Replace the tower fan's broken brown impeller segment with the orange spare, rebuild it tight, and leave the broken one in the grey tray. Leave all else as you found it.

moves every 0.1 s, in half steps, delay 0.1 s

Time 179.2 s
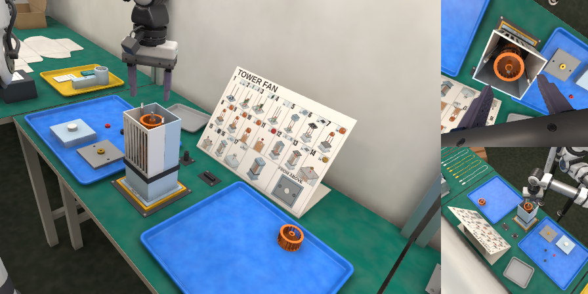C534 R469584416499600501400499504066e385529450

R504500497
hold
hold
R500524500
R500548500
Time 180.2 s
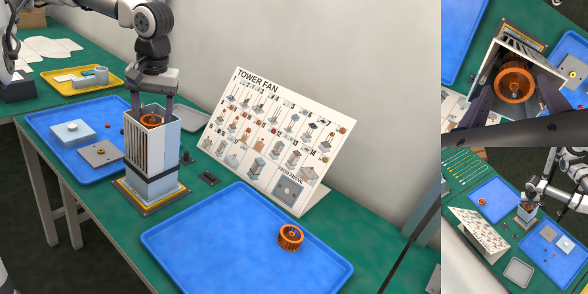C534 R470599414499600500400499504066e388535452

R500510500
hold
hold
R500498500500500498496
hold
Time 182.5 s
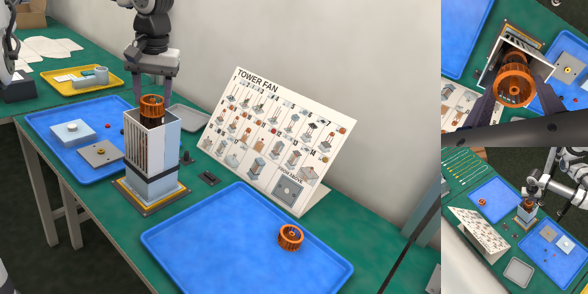C534 R470586414500600500400500504056e387531451

R500476500
R500486500
hold
hold
hold
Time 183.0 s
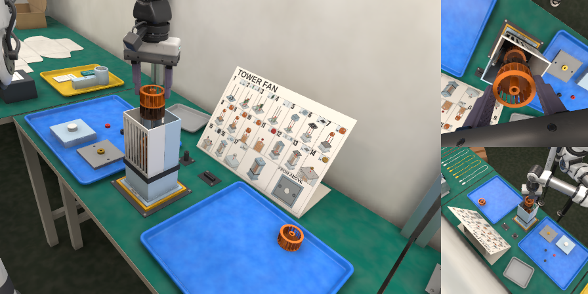C534 R470581414500600500400500504056e387528450

R500512500
R500524500
R500526500
R500522500500500502500
R502514500499500508500
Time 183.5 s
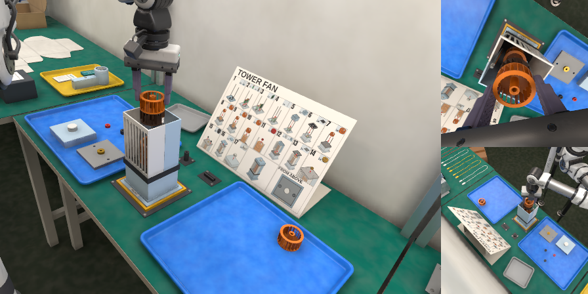C534 R470585414500600500400500504056e387530451

R504506499500500514500
R506500499501500518500
R504500499501500520500
R504500501503500520500
R502502502503500520500
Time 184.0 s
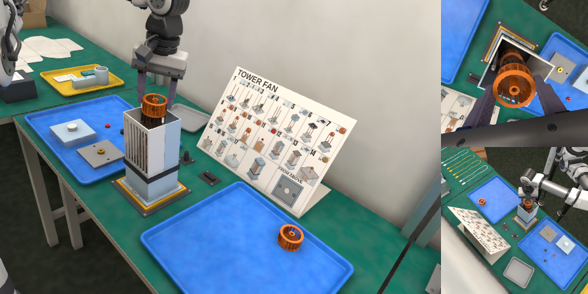C534 R472587414488599500401488504056e395528452

R500502500
hold
hold
hold
hold
hold
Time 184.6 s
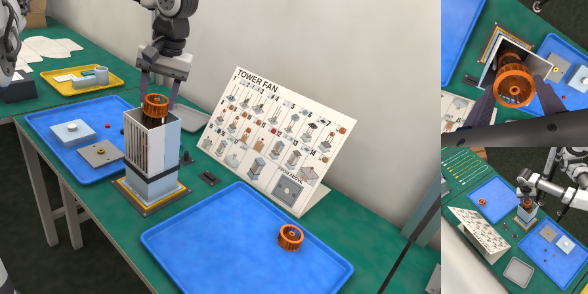C534 R472586414483599500402483504056e400526452

hold
hold
R502498500500500514500
R504496499500500528500
R506494501501500536500
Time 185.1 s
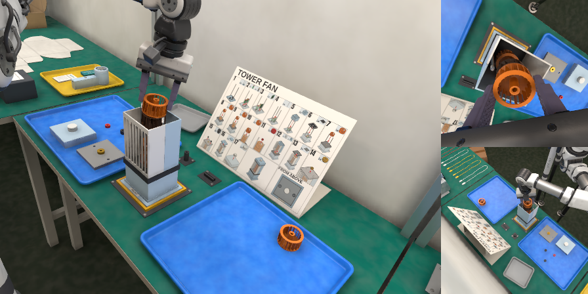C534 R472586414478598501403478504056e403525452

R506494501503500536500
R506494499503500538500
R510494499503500538500
R510496499501500536500e576482481
R510498499501500534500e567472476
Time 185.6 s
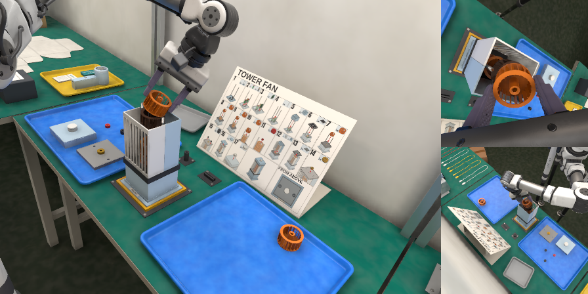C534 R474585414447585502416447503056e424521450

R508498501502500528500e557482478
R506498501501500522500
R504498499500500514500
R500498500501500504500
R496496501500500488500
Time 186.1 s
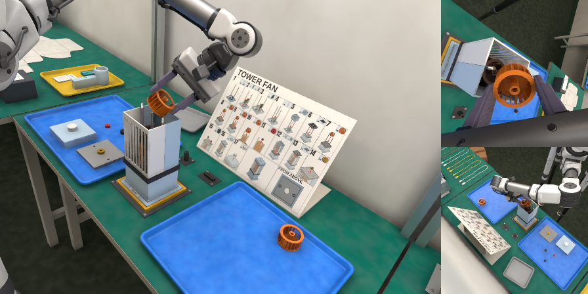C534 R476584414428570503430428503056e437519446

R494494501499500476500
R490492499497500468500
R490492499499500464500
R490492501499500462500e421500513
R490494501499500464500e421508513
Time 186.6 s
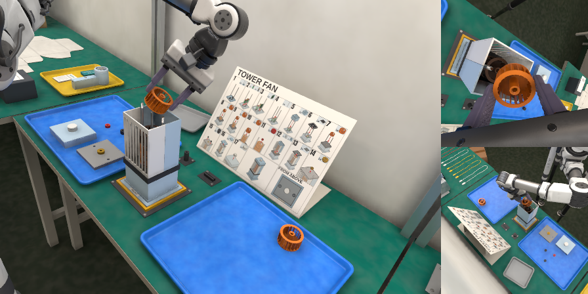C534 R474583414445583502417445503056e425515447

R492498501499500464500e419512512
R494502501499500462500
R494502499497500462500
R492500499497500462500
R490498501499500462500
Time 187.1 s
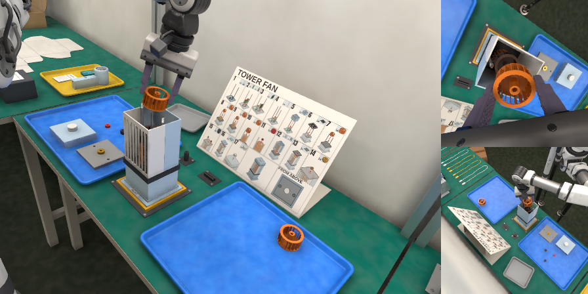C534 R472582414476597501403476504056e403519450

R490498501499500464500
R494496501499500478500
R498494500
hold
hold
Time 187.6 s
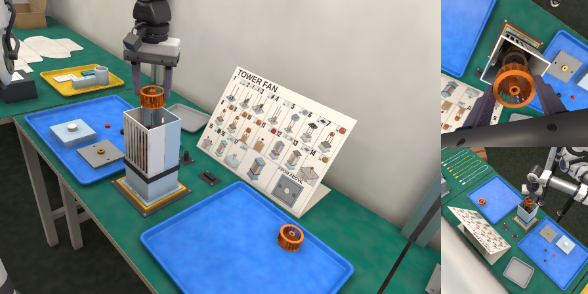C534 R470581415500600500400500504056e386525449

hold
hold
hold
R490500528
R480500557
R472500585
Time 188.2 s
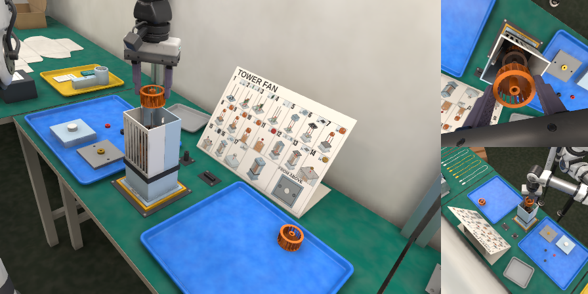C534 R470581416500600500400500504056e385525449

R468500600
R467500606
R467504606
R468522602
R471546593
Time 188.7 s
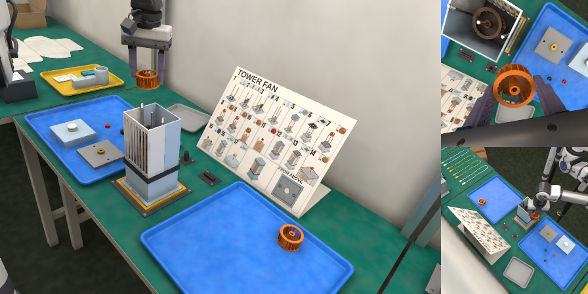C534 R461582441500600499400500504056e371531445

R476572574
R482590557
R488600542
R492606529
R495610521
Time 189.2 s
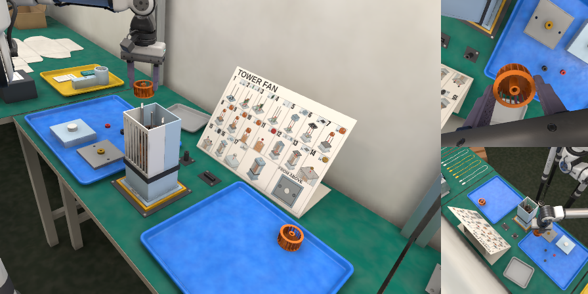C534 R456601460500600499400500504056e367543444

R496610515
R497610510
R499610506
R500606502
R500596500
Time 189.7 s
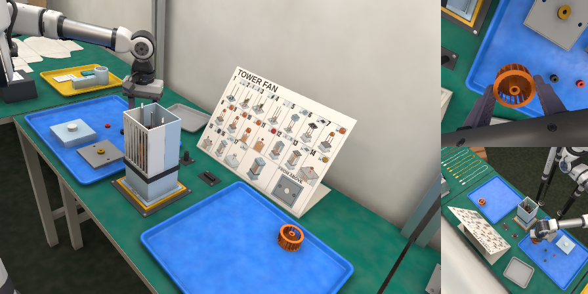C534 R455630463500600500400500504056e367556445

R500574500e506540497
R498550500e503534495
R500528500
R500512502500500500510
hold
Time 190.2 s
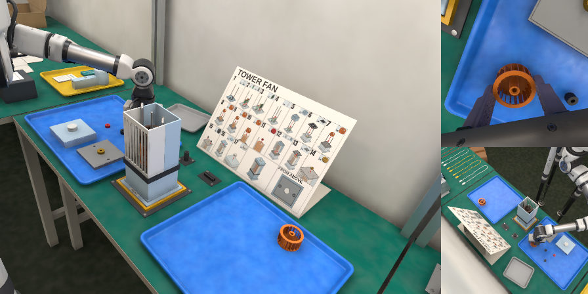C534 R455647463500600500400500504056e369566444

R498502500
hold
hold
hold
hold
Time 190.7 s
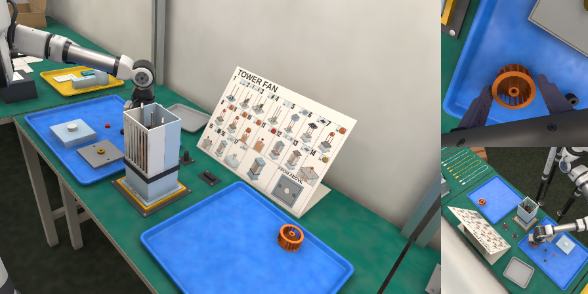C534 R454648463500600500400500504066e369566444

hold
hold
R500472500
R500440500
R500412500
R502398498
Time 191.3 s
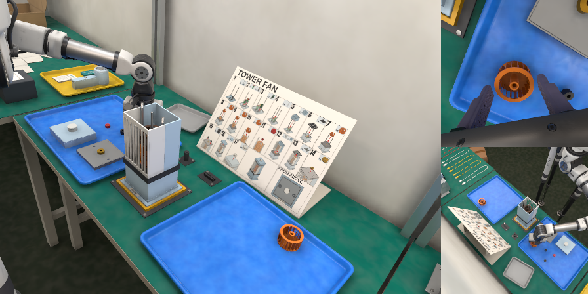C534 R454642463500600500400500504066e368563444

R501392496e492446501
R503392492e492450499
R503392490
R504392483
R507394477
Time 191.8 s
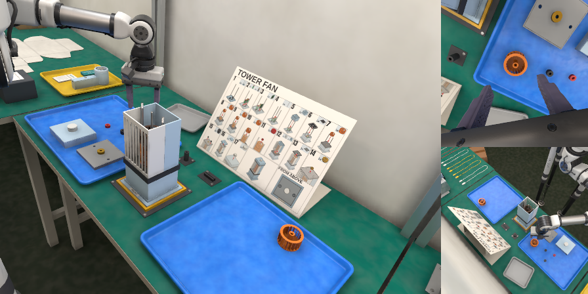C534 R455614462500600500400500504066e366548444

R511398466500500500500
R516406453
R520418439
R527444419
R531470405
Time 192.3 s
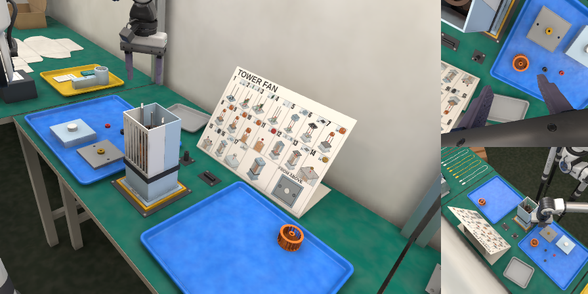C534 R458588452500600500400500504066e368534444

R534490398
R534498398
R532502400
R528500409
R522500430
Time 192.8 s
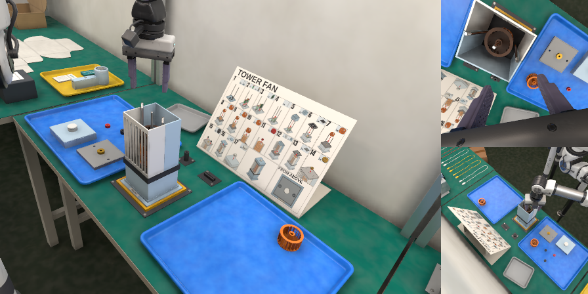C534 R466584426500600501400500504066e379528447

R516500453
R509500475
R505500489
R501500496
hold
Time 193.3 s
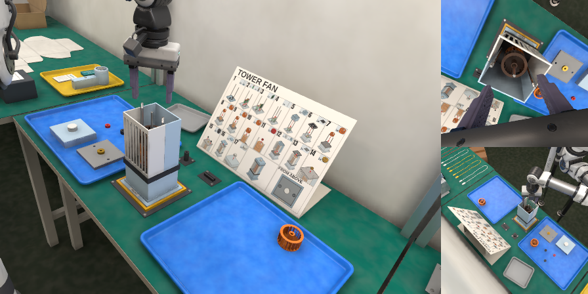C534 R470584415500600500400500504066e387526449

hold
hold
R500524500
R500550500
R500568500
R500574502
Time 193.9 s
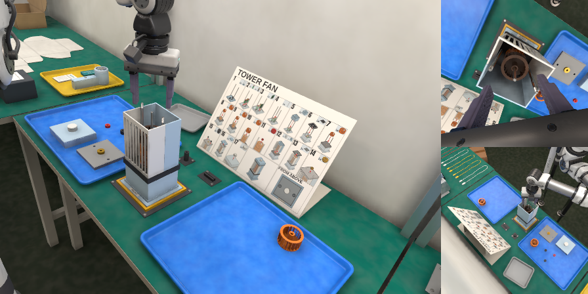C534 R470589414500600500400500504066e387528450

R500574500
R500568500
R500550500
R500532500
R500518500
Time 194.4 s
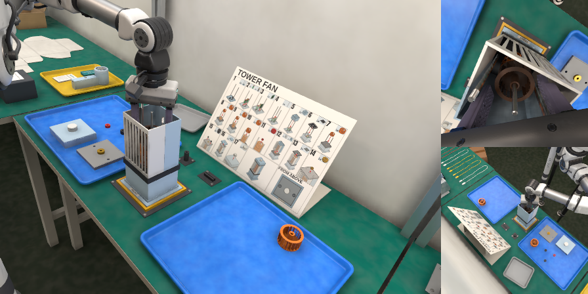C534 R470607414500600500400500504066e389536452

hold
R500502500
R500500500500500500496
hold
hold
hold
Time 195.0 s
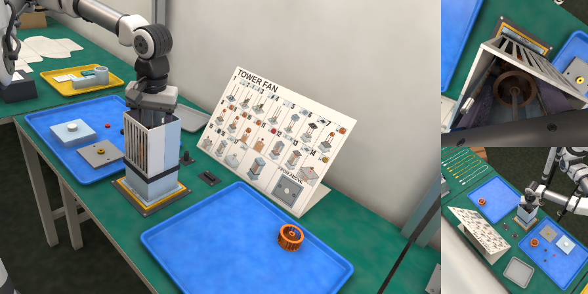C534 R470609414500600500400500504066e389537452

hold
R500500500500500500496
hold
R500500500500500500496
hold
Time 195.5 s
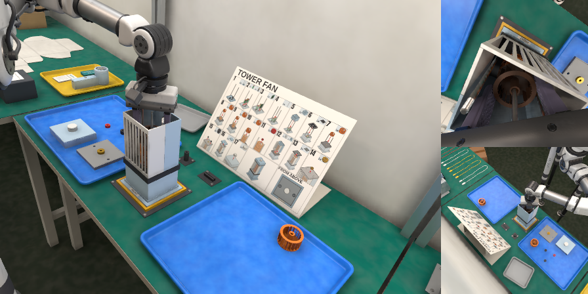C534 R470609414500600500400500504056e389537452

R500500500500500500496
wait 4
R500488500
R500474500
R500460500e493488497
R500454500
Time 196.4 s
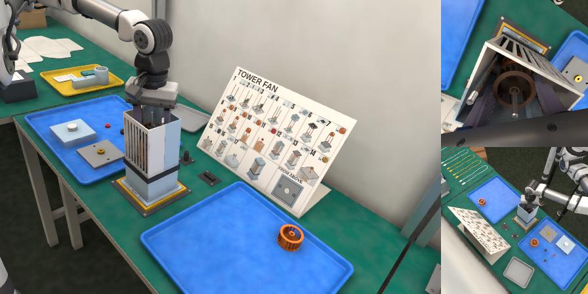C534 R470605414500600500400500504056e389536452

R500452500
R500452500
R500452500
R500452500
R498452500
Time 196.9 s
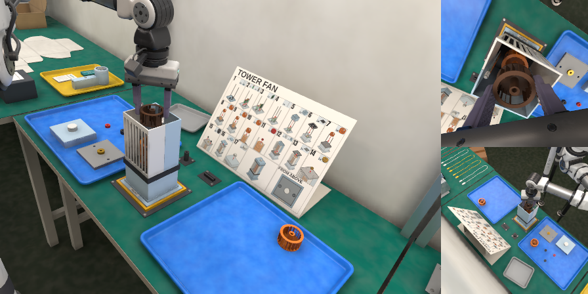C534 R470593414500600500400500504056e387531451

R500454500
R500460500
R500468500
R500480500
R500490500
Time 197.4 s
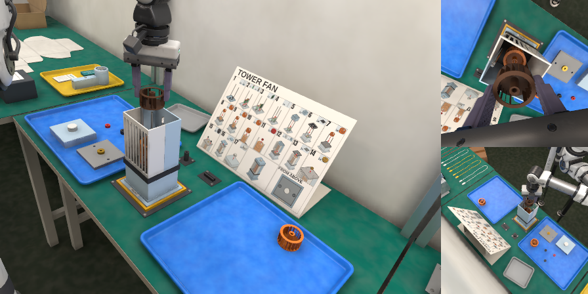C534 R470582414500600500400500504056e387526449

R500496500
hold
hold
R502500530500498500500
R507500562500492500500
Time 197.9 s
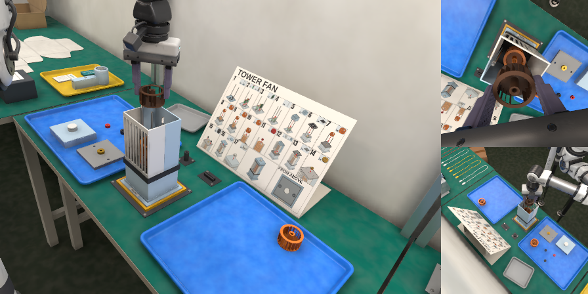C534 R470581415500600500400500504056e387525449

R509500592500478500500
R509500606500464500500
R510500614502450500500
R510500616502440498500
R512500613502436498500
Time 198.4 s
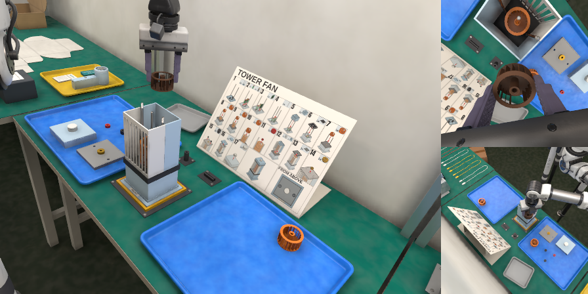C534 R472581440500600500403500474056e383527448

R510502614502434500500
R512506613502434500500
R512510613502434500500
R512516613500434498500
R512522613502434498500
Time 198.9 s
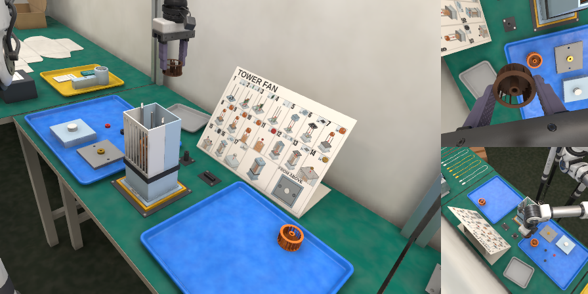C534 R475583470500600500434499425056e386526449

R512530609502436500500
R513538607502436500500
R512548601502434500500
R512558595502434500500
R510572585502434498500
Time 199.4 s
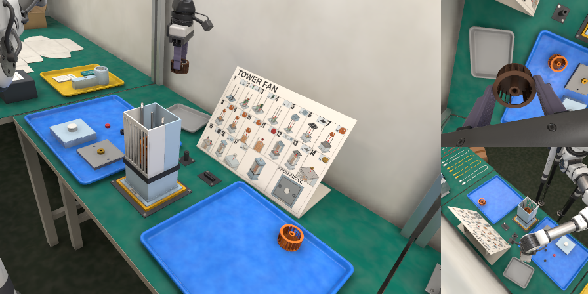C534 R478593498500600499488499401056e398531453

R510586573502436498500
R508598555502440500500
R507606537502446500500
R505608521502460500500
R503602510500476500500
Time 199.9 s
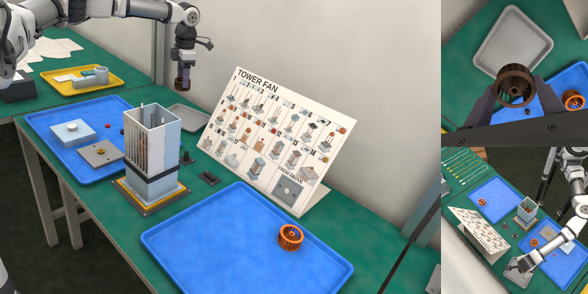C534 R479617513500600500540500408056e410544455

R502580502500490500500
R502554500
R502530498
R502514500
hold
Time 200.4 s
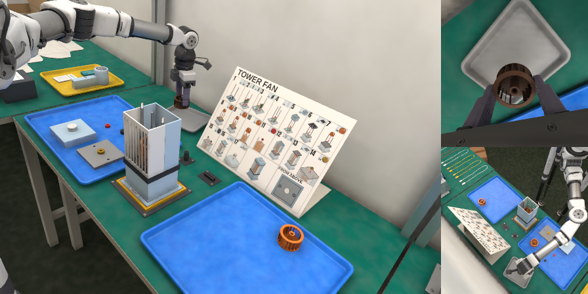C534 R480633514500600500546500411056e414554455

hold
hold
R500520498
R500542500
R500558500
R500556502
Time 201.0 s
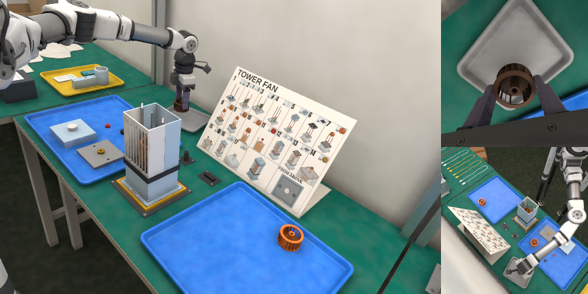C534 R480638514500600500546500411056e415557455

R500544500
R500530500
R500516500
R500508500500500498514
R500502500
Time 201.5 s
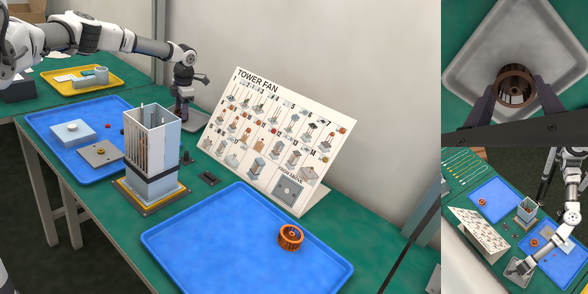C534 R480648514500600500546500411056e417562454

R500500500
hold
hold
hold
hold
hold
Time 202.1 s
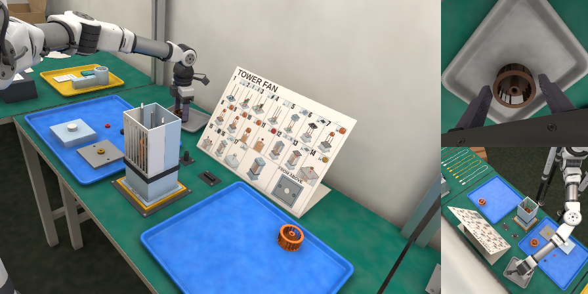C534 R480648514500600500546500411070e417563454

R500468500
R500434498
R500404498
R501394496
R503386495500502502500
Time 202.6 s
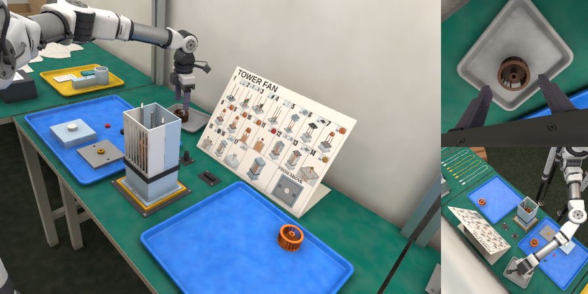C534 R480633513501600500546500411070e414556455

R505386491500504502500
R504386487500504500500
R508386483498504500500
R515390476498506500500
R522396467500508500500
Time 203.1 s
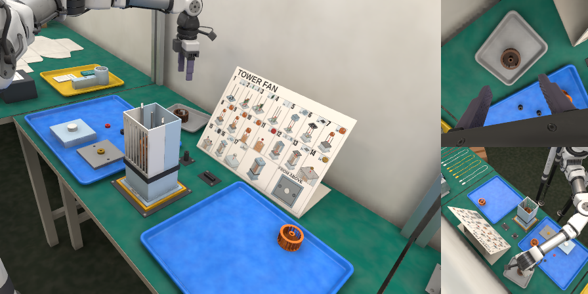C534 R481603510500600500543500410070e410540455

R531408449500506500500
R539424434500506500500
R549454416500506500500
R556482407498508500500
R561498402498508500500
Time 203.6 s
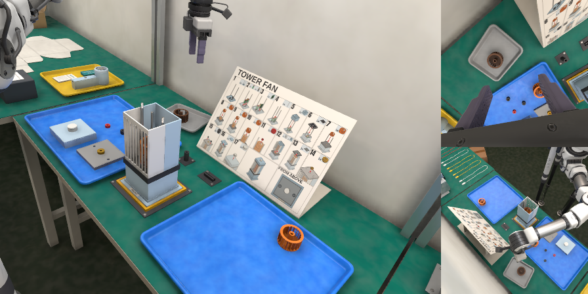C534 R491584494500600501538500407070e410527453

R561500400500506500500
R560500399500506500500
R559500401498506500500
R561502400498508500500
R561502402500508500500
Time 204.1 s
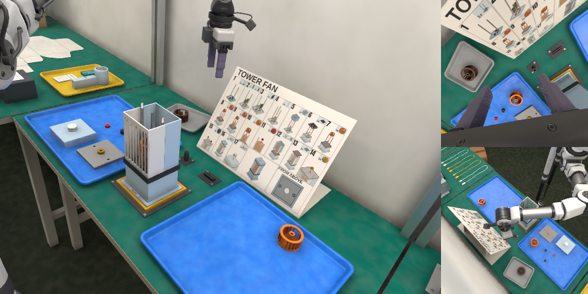C534 R507584468500600500532500405070e417524451

R559500401500506500500
R559498401500506498500
R559500401500506498500
R559500403498508500500
R561500402498508500500
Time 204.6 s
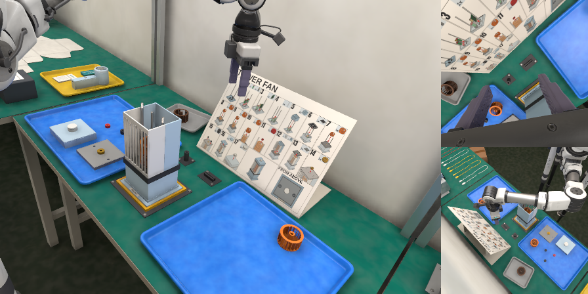C534 R522584442500600501526500403070e430522449

R561500400500506500500
R559500401500506500500
R559500401500506500500
R559500401500506498500
R561500400500508498500
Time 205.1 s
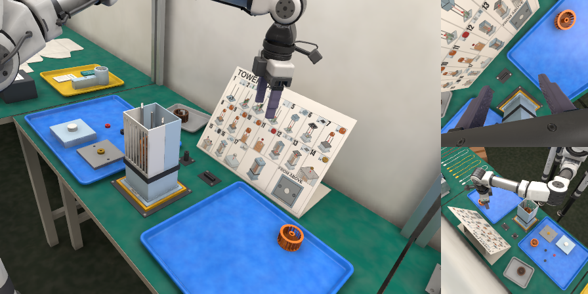C534 R538584416500600500520501402070e449522441

R561500402500508500500
R559504401498506500500
R557514403498506500500
R554530410500506498500
R546556425500508498500
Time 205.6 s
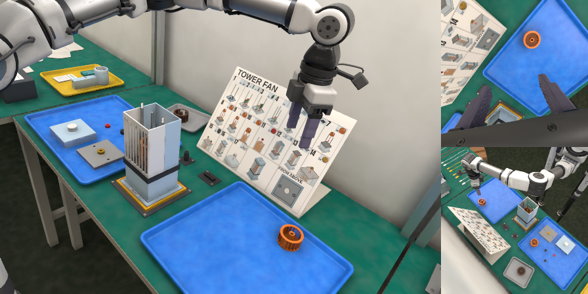C534 R553586390499600500514500401070e469524428

R536584442500508498500
R525602460500506500500
R518610473500504500500
R512612482500504498500
R508612487500504498500
